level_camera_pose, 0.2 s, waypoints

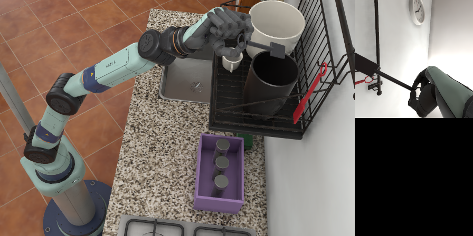R 167 506 516, 68 -14 -72, 31 -83 46, 0, tips 17 34 106, 19 52 108, 6 45 63, -10 43 56, -22 42 51. Camera 1329, 4 84 55, 100 -4 0
R542627379568486428531417546000t500500500i500500500m500500500r500500500l500500500

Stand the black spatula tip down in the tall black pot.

R544630381570487430536421550000t502509496i503487490r500499501
